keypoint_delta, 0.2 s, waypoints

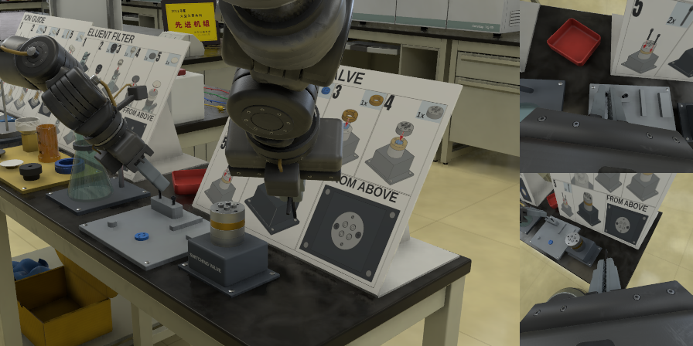R 36 245 676, 11 71 70, 99 0 -15, 3. L -171 364 1039, 54 77 35, 54 1 -84, 7. Base. Camera 423, 0 32 95, 100 0 0

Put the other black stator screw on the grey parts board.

R500500500505500499496500501 L500507500506500492495500508 B500500500
